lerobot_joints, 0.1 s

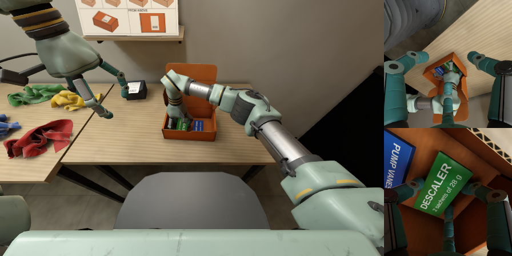R joints 80 -2 -83 66 -139 113 123, 537 69 21, 0 -1 -100, 6 100 -1, 60, tips 0 -52 147, 28 17 145, -24 16 146. L joints 105 49 -62 117 -116 144 102, 365 218 306, 0 -14 -99, 17 97 -14, 73, tips 0 45 147, 38 -23 147, -38 -22 147. Torso joints 268. Base. Head 0 50. Camera 102 2 519, 64 0 -77, 0 -100 0
{"right_j1.pos": 80.0, "right_j2.pos": -1.7, "right_j3.pos": -83.1, "right_j4.pos": 66.4, "right_j5.pos": -139.4, "right_j6.pos": 113.3, "right_j7.pos": 123.5, "right_grip.pos": 42, "right_thumb_x.pos": 0.0, "right_thumb_y.pos": -52.0, "right_thumb_z.pos": 146.5, "right_index_x.pos": 27.7, "right_index_y.pos": 17.0, "right_index_z.pos": 145.4, "right_middle_x.pos": -24.5, "right_middle_y.pos": 16.1, "right_middle_z.pos": 145.7, "left_j1.pos": 104.8, "left_j2.pos": 49.1, "left_j3.pos": -61.5, "left_j4.pos": 117.1, "left_j5.pos": -115.7, "left_j6.pos": 144.2, "left_j7.pos": 102.0, "left_grip.pos": 52, "left_thumb_x.pos": 0.0, "left_thumb_y.pos": 45.1, "left_thumb_z.pos": 146.8, "left_index_x.pos": 38.4, "left_index_y.pos": -22.5, "left_index_z.pos": 146.8, "left_middle_x.pos": -38.4, "left_middle_y.pos": -22.3, "left_middle_z.pos": 146.9, "t1.pos": 268.5, "forward.pos": 0.0, "left.pos": 0.0, "turn_left.pos": 0.0, "pan.pos": -0.1, "tilt.pos": 50.0}

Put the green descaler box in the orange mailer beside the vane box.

{"right_j1.pos": 82.1, "right_j2.pos": -1.4, "right_j3.pos": -82.6, "right_j4.pos": 67.4, "right_j5.pos": -138.4, "right_j6.pos": 115.1, "right_j7.pos": 123.2, "right_grip.pos": 46, "right_thumb_x.pos": 0.0, "right_thumb_y.pos": -55.0, "right_thumb_z.pos": 146.5, "right_index_x.pos": 30.7, "right_index_y.pos": 18.0, "right_index_z.pos": 145.4, "right_middle_x.pos": -28.5, "right_middle_y.pos": 18.1, "right_middle_z.pos": 145.7, "left_j1.pos": 104.9, "left_j2.pos": 49.1, "left_j3.pos": -61.4, "left_j4.pos": 117.2, "left_j5.pos": -115.7, "left_j6.pos": 144.2, "left_j7.pos": 102.1, "left_grip.pos": 52, "left_thumb_x.pos": 0.0, "left_thumb_y.pos": 45.5, "left_thumb_z.pos": 147.0, "left_index_x.pos": 38.6, "left_index_y.pos": -22.0, "left_index_z.pos": 146.7, "left_middle_x.pos": -38.5, "left_middle_y.pos": -22.4, "left_middle_z.pos": 146.9, "t1.pos": 268.4, "forward.pos": 0.0, "left.pos": 0.0, "turn_left.pos": 0.0, "pan.pos": -0.1, "tilt.pos": 50.0}
